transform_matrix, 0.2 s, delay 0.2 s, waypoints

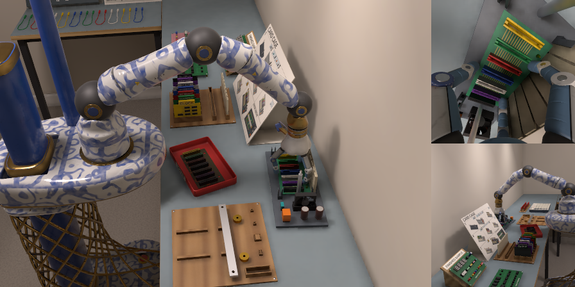R 632 -25 33, 1 0 -100, 100 -9 1, 95, tips 0 -54 146, 48 28 146, -49 28 146. Base. Camera 320 -1063 1003, 5 78 -63, 100 -9 -3
matrix: 0.087 0.996 0.014 0.632 0.996 -0.087 -0.002 -0.025 0.000 0.014 -1.000 0.033; gripper: 0.095; thumb: 0.000 -0.054 0.146; index: 0.048 0.028 0.146; middle: -0.049 0.028 0.146
base: 0.000 0.000 0.000

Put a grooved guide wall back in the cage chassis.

matrix: 0.087 0.996 0.014 0.612 0.996 -0.087 -0.002 -0.023 0.000 0.014 -1.000 0.073; gripper: 0.083; thumb: 0.000 -0.050 0.146; index: 0.041 0.024 0.146; middle: -0.041 0.024 0.146
